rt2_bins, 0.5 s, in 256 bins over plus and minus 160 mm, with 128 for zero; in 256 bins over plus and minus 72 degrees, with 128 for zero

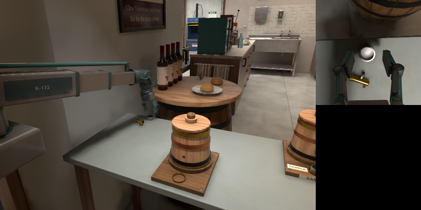R 836 -140 66, 28 0 -96, -1 -100 0, 56. Base. Camera -225 -718 557, 84 42 -36, 44 -90 -2

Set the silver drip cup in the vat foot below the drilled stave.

0 126 131 100 128 128 128 107 128 128 128
